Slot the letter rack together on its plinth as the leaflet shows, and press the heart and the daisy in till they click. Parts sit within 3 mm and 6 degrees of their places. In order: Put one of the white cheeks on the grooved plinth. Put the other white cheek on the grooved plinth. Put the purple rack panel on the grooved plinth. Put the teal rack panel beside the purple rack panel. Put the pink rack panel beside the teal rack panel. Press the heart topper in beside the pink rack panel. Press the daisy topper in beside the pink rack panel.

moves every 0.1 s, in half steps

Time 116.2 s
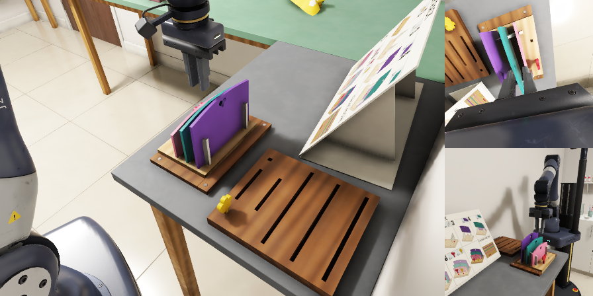C545 R482590380500600502419499559017e451492311

R524498395
R524506392
R524514392497500500500
R524524395
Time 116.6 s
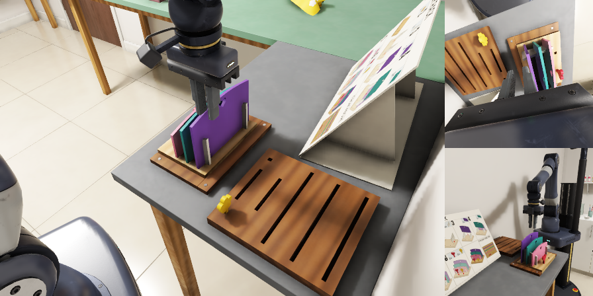C545 R487591357500600501419499559017e448487297

R523536402
R520550408
R516564421
R512572439
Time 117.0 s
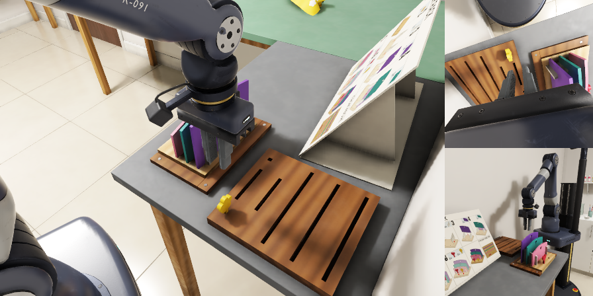C545 R492602337500600501419499559017e449487292

R508566463
R503552480
R501530493
R500512497
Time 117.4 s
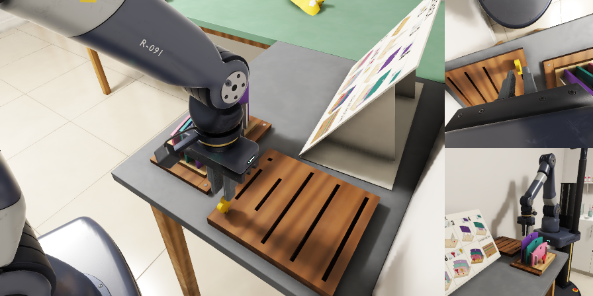C545 R493613332500600500419500559017e455488297

hold
hold
hold
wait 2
R501500501
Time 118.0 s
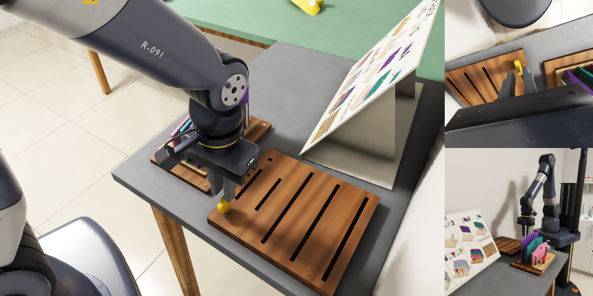C545 R493613332500600500419500559017e455489297

hold
hold
hold
R500516497
R500532497
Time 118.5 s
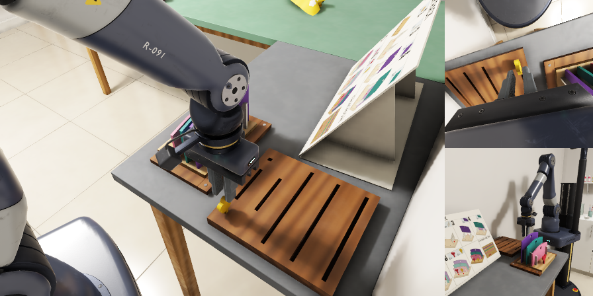C545 R493615333500600500419500559017e456489298

R500536497
R500528497
R499516499
R500504500
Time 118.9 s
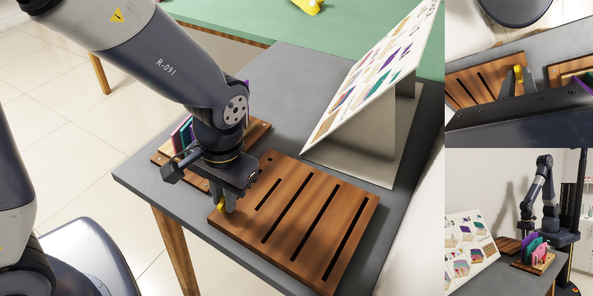C545 R493621332500600500419500559017e460491302

hold
hold
R501500499501500499483
hold
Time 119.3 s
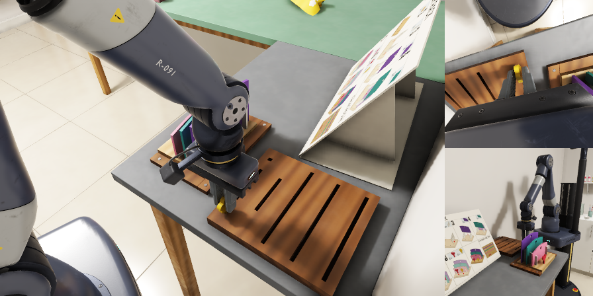C545 R493621332501600501419500559011e460491302

R499498499
hold
R499496499
R501482499
